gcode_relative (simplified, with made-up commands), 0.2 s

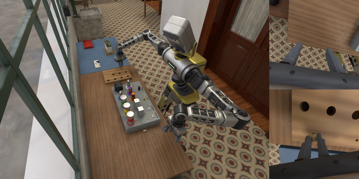R 321 -563 67, 0 0 -100, 95 30 0, 15. L 324 403 208, 0 0 -100, -6 -100 0, 60. Base. Camera 697 768 1020, -27 -68 -69, -92 38 -2

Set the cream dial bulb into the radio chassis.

T1 G91 G1 X-1.4 Y30.3 Z22.7 A0.0 B-0.1 C6.6 S12.5
